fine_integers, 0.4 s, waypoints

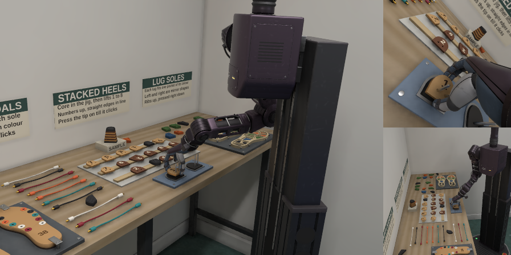R 253 -226 37, 0 0 -100, 74 -68 0, 49, tips 13 9 104, 20 71 105, 5 70 105, -9 36 47, -18 35 43. Base. Camera 363 1028 601, -12 -95 -30, -99 11 5
25268,-22567,3704,28765,12610,-23,4894,1281,920,10444,1977,7100,10543,519,7048,10516,-861,3558,4727,-1840,3493,4304,0,0,0

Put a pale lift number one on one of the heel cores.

25232,-22610,2669,28767,12605,-18,3436,1345,2159,10340,1920,6464,10528,528,6386,10417,-891,3498,4687,-1811,3496,4308,-1,6,3
